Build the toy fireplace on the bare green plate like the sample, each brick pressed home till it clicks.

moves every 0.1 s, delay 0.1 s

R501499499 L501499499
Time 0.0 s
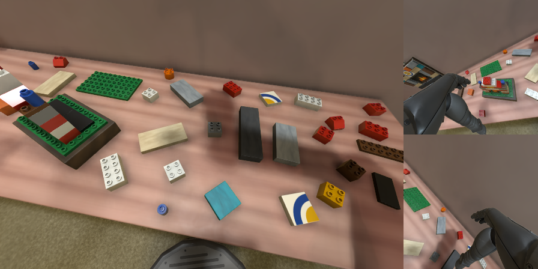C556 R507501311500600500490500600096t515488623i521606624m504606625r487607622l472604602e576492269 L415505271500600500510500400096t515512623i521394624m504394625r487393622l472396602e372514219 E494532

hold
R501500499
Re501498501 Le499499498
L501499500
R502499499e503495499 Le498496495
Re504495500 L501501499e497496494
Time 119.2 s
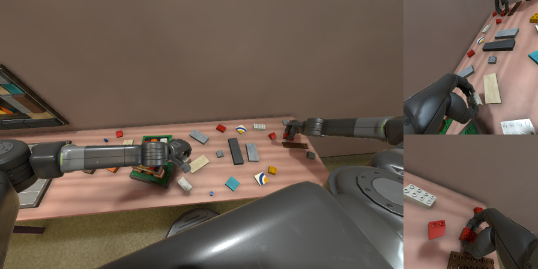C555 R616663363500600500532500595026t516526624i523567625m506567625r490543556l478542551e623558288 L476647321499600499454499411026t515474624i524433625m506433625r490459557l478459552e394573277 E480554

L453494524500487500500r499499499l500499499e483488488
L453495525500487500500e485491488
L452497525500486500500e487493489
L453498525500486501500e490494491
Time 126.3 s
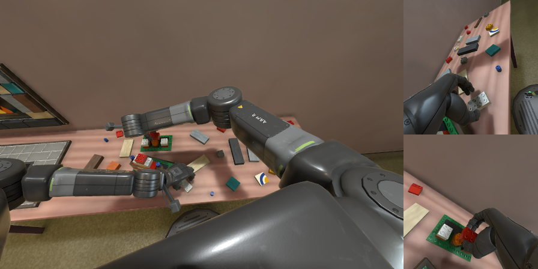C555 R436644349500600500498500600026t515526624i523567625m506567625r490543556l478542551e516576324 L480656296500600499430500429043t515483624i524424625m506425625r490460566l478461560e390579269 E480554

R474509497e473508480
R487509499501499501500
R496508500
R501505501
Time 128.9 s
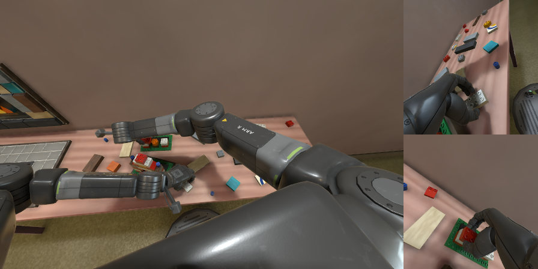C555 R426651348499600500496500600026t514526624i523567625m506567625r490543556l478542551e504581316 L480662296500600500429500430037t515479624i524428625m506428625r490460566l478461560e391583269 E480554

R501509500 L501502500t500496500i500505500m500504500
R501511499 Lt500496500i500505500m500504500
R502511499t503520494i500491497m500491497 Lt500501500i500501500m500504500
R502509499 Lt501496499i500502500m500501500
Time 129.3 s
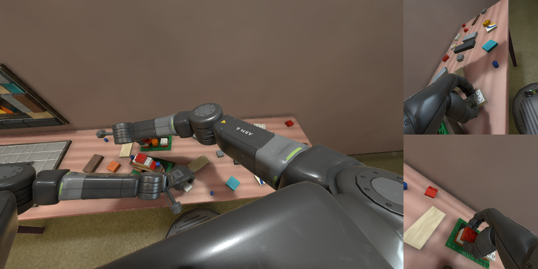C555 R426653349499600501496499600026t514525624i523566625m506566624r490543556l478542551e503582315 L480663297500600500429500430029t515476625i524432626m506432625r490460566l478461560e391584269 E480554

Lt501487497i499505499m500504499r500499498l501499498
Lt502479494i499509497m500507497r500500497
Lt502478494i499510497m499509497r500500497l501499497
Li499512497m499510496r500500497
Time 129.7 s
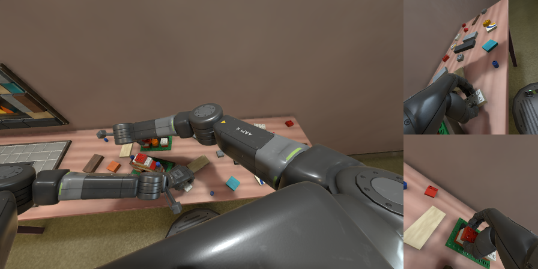C555 R426653349499600501496499600026t514525624i524566624m507566624r490543556l478542551e503582315 L480663297500600500429500430027t515474624i524432625m507432625r490460564l479460558e391584269 E480554

Lr500500497l501500498
L500500501r500500497l500500498
Li498511497r500500497l500500498
hold
Lt502479494m500509497r500499497l500499498
hold
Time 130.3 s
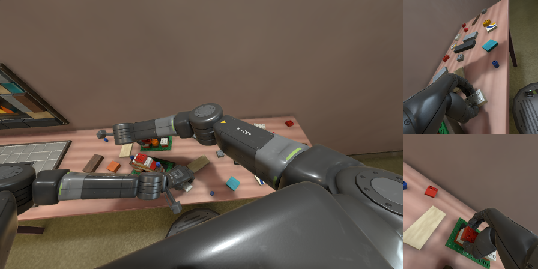C555 R426653349499600501496499600026t514525624i524566624m507566624r490543556l478542551e503582315 L480663297500600500429500430026t515474624i524433625m506433625r490460559l479460554e391584269 E480554

hold
R502502499t504520495m499492498 Lr500499499l500499498
R502499499
R501496499
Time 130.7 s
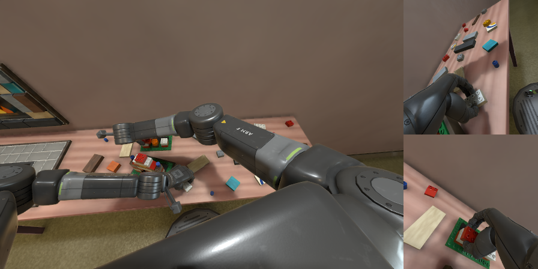C555 R426653348499600501496499600026t515525624i524566625m507567624r490543556l478542551e504582315 L480663297500600500429500430026t515474624i524433625m506433625r490459557l478459552e391584269 E480554

R501494499 Lr499499499
hold
hold
R502498500
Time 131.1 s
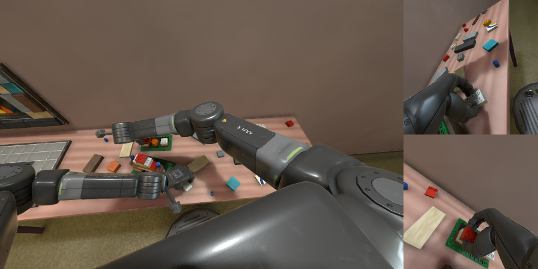C555 R426651348499600500496500600026t516525624i524567625m506567625r490543556l478542551e504581315 L480663297500600500429500430026t515474624i524433625m506433625r489458556l478458551e391584268 E480554

hold
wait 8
R501500500499497499500
R501501500499495499500
R501502501
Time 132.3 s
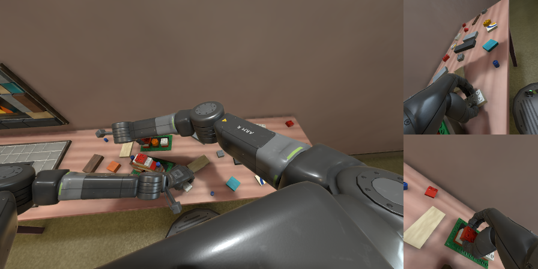C555 R426652348500600500494500600026t516525624i524567625m506567625r490543556l478542551e504581315 L480663297500600500429500430026t515474624i524433625m506433625r489458556l478458551e391584268 E480554

R501502500500499500500
R501502499
hold
Rt501520495
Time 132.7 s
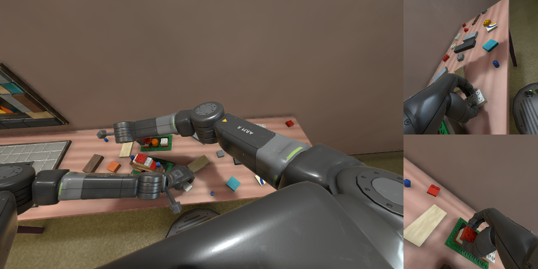C555 R426653348501600499492501600026t516525624i524567625m506567625r490543556l478542551e505582315 L480663297500600500429500430026t515474624i524433625m506433625r489458556l478458551e391584268 E480554

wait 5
R502502500t502523493i498488497m499489496
R502503500t502524493
R502506499
R502509499
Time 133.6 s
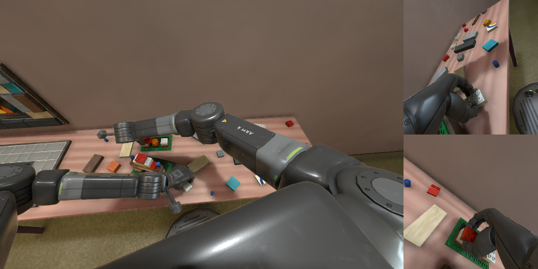C555 R426653349500600499492501600026t515525624i523567625m506566624r490543556l478542551e504582315 L480663297500600500429500430026t515474624i524433625m506433625r489458556l478458551e391584268 E480554

R502510500
R502509499
hold
R502509500
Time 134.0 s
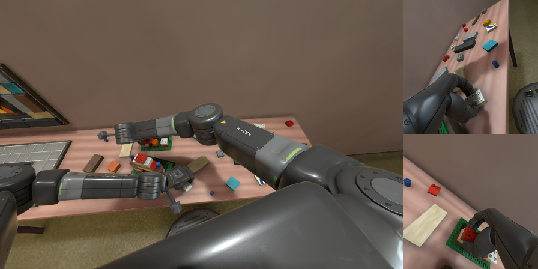C555 R426654349500600500491500600026t515525624i523566625m506566624r490543556l478542551e503582315 L480663297500600500429500430026t515474624i524433625m506433625r489458556l478458551e391584269 E480554

hold
hold
R503503499t501519495i499491498m500493498
R503498499t500506498i500497499m500497499
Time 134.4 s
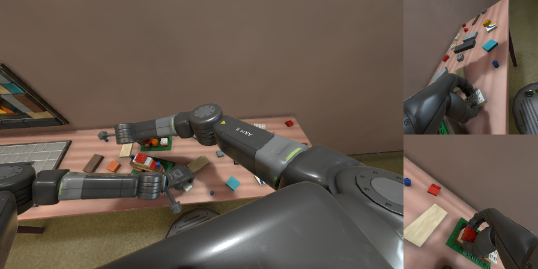C555 R426654349500600500491500600026t515525624i523566625m506566624r490543556l478542551e503582315 L480663297500600500429500430026t515474624i524433625m506433625r489458556l478458551e391584269 E480554

R502498500t500499500i500500499m500500499
R501497500t500499500i500501500m500501500
R501490499t500499500i500502500m500502500
R503481499t500499500i500503500m500502500
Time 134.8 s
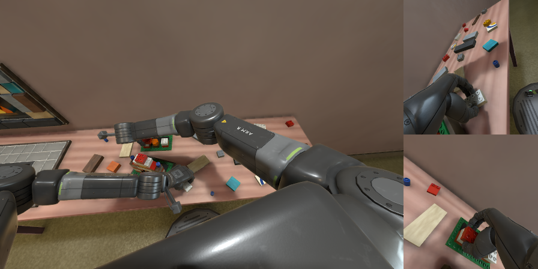C555 R426654348501600499492501600030t515523624i523568625m506568624r490543556l478542551e504582315 L480663297500600500429500430026t515474624i524433625m506433625r489458556l478458551e391584268 E480554

R510476502500502500500t500495500i500506500m500505500r500499501l500499501
R518476504500504500500m500506501r500499502
R532480508500506500500i500504501m500505501r500498506l500499504
R543485510500508500500i501502501m500503501r500499504l500499503e536496520
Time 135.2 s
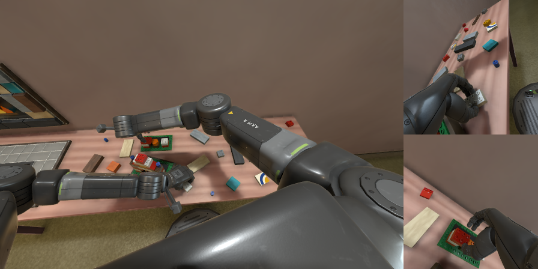C555 R431644350501600500495501600040t515518624i523574625m506573625r490542558l478541552e509578320 L480663297500600500429500430026t515474624i524433625m506433625r489458556l478458551e391584268 E480554

R551490513500510500500r500497504l501499506e542499519
R554495513499510500500r500499505l501499504e543501516
R555500514500510500500l501499504e543499514
R554503514500511499500l500500502e542500510
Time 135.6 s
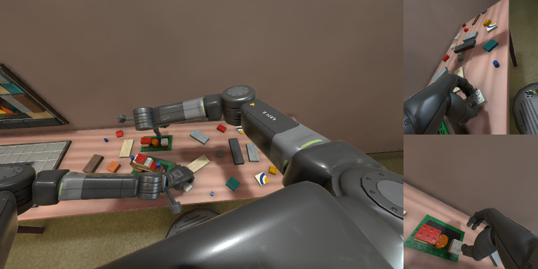C555 R452641355500600499509501600042t515518624i524575626m506575625r490539564l479539558e526577328 L480663297500600500429500430026t515474624i524433625m506433625r489458556l478458551e391584268 E480554

R554505513500511499500
R554506513500511500500
R555508513500511500500
R555509514500511500500
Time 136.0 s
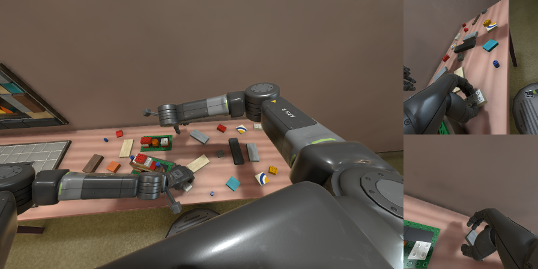C555 R475644361500600500525500597043t515518624i524575626m506575625r490540566l478539559e544577331 L480663297500600500429500430026t515474624i524433625m506433625r489458556l478458551e391584268 E480554

R554510514500510500500
R553510513500510500500
R554511513500511499500
R553510513500511499500
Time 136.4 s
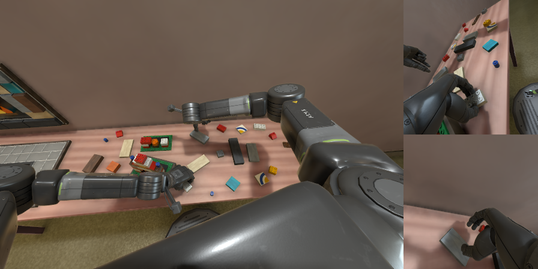C555 R498648367500600500540500592043t515518624i524575626m506575625r490540566l478539559e561577331 L480663297500600500429500430026t515474624i524433625m506433625r489458556l478458551e391584268 E480554

R554510513500511500500
R552510512500510500500
R545509511500509500500
R536507509500507500500
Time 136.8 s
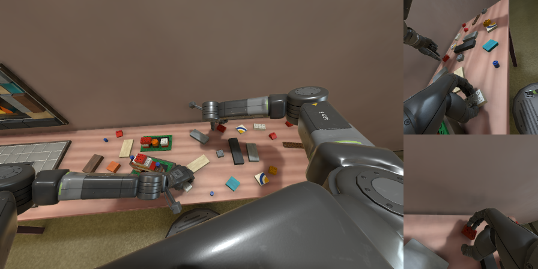C555 R520653373500600499553500585043t515518624i524575626m506575625r490540566l478539559e575576327 L480663297500600500429500430026t515474624i524433625m506433625r489458556l478458551e390584268 E480554

R523505505500505500500
R511504502
R503502500
hold
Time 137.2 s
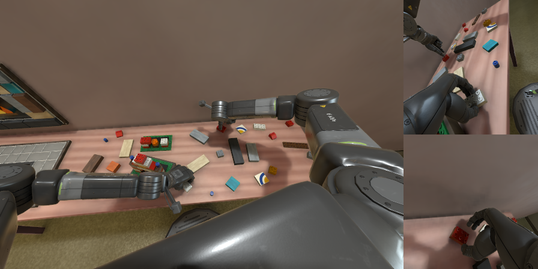C555 R528656375500600499558501581043t515518624i524575626m506575625r490540566l478539559e580576325 L480663297500600500429500430026t515474624i524433625m506433625r489458556l478458551e390584268 E480554

R500499499
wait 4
R497499498
hold
hold
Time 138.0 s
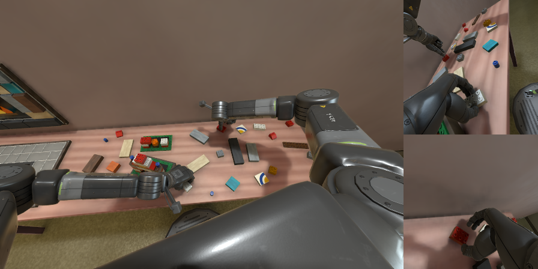C555 R528656375500600499558501581043t515518624i524575626m506575625r490540566l478539559e580577325 L480663297500600500429500430026t515474624i524433625m506433625r489458556l478458551e390584268 E480554

R500498499
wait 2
R499501499501501500500
R499504499
R499509499
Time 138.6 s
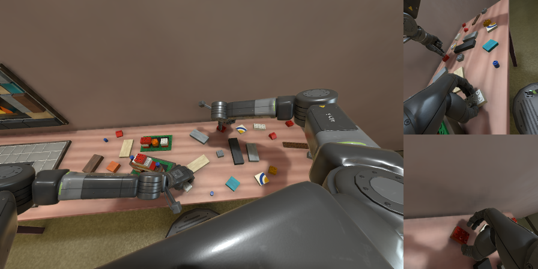C555 R528656375500600500559500581043t515518624i524575626m506575625r490540566l478539559e580577325 L480663297500600500429500430026t515474624i524433625m506433625r489458556l478458551e390584268 E480554

R499511499t500502500i500496500m501498500
R499511499t500505500i500494500m501495500
R500508499500501500500t500505500i500494500m500495500
R500504499t500505500i500494500m500495500
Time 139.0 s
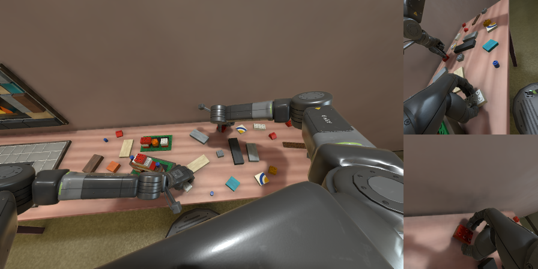C555 R528661375500600500559500581038t515519624i524572626m507573625r490540566l478539559e578579325 L480663297500600500429500430026t515474624i524433625m506433625r489458556l478458551e390584268 E480554

R499502499t500504500i500494500m500495500
Rt500504500i500493500m500495500
Rt500499500i500499499m500497500
Rt501508498i499495498m500497498
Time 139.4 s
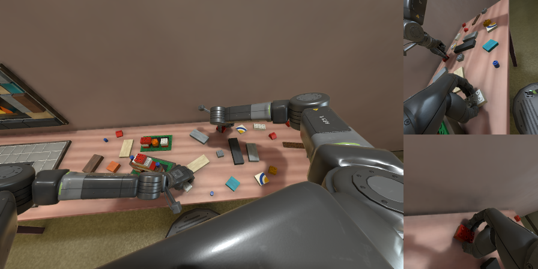C555 R528663375500600500560500580029t515523625i524566626m506567626r490540566l478539559e578580325 L480663297500600500429500430026t515474624i524433625m506433625r489458556l478458551e390584268 E480554

Rt502517496i498492497m500494497r500500497l501500497
R500498499t502524493i498489497m499492496
R499490498t502522494m499491497r500500497
R496481498500499500500i499488497r500500497l501500498
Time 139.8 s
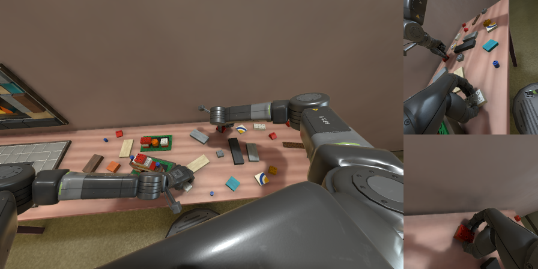C555 R528663375500600500560500580026t515524624i524566625m506566625r490540563l479539557e578580325 L480663297500600500429500430026t515474624i524433625m506433625r489458556l478458551e390584268 E480554

R489476496500497500500l500500498
R481475493500495499500r500500497l500500498
R470477489500493499500r500500497l500500498
R461480486500491500500
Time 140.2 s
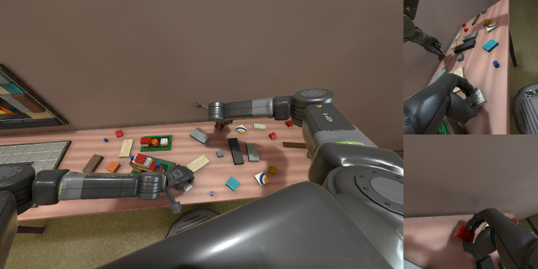C555 R524654374500600500556500583026t515524624i524565626m506566625r490540560l479539555e578577326 L480663297500600500429500430026t515474624i524433625m506433625r489458556l478458551e390584268 E480554

R456484485500489500500r500501498l500501498
R454486484500488500500
R454489483500488500500
R454490484500489500500r500501499l500501499
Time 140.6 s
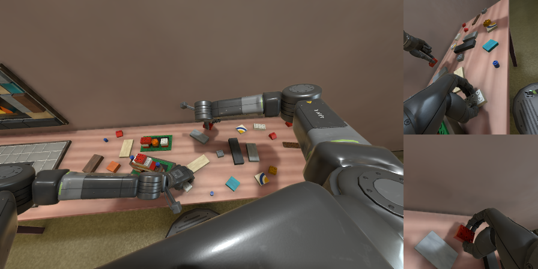C555 R506647368500600500543500590026t515524624i524565626m506566625r490540558l479540552e569575329 L480663297500600500429500430026t515474624i524433625m506433625r489458556l478458551e390584268 E480554

R454491484500489500500 Lt501480495i499511497
R453492484499489500500
R454494484499489500500r499501499
R453495484500488501500
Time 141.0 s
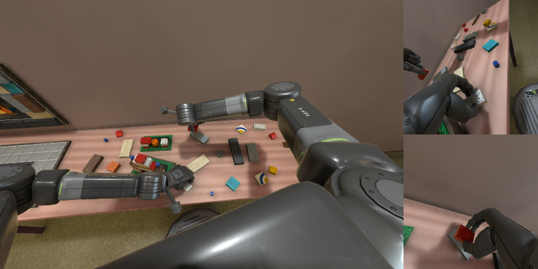C555 R487644362501600499528500596026t515524624i524565626m506566625r490541557l478541551e556575332 L480663297500600500429500430027t514474624i524433625m506433625r489458556l478458551e391584268 E480554

R454497484500488501500
R453499484500488500500
R455501484500489500500e465506494
R458502485500490501500
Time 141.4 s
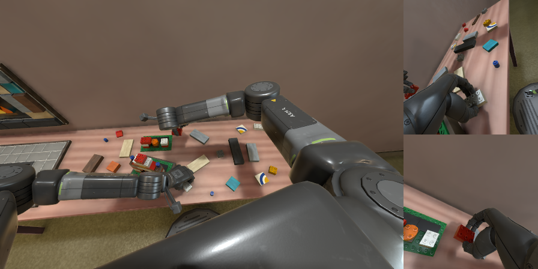C555 R467643355501600499511501599026t515524624i524565626m506566625r490542556l478541551e541576331 L480663297500600500429500430026t514474624i524433625m506433625r489458556l478458551e391584268 E480554

R466505487500491501500
R474508490500493500500
R486510494500496500500
R494510497
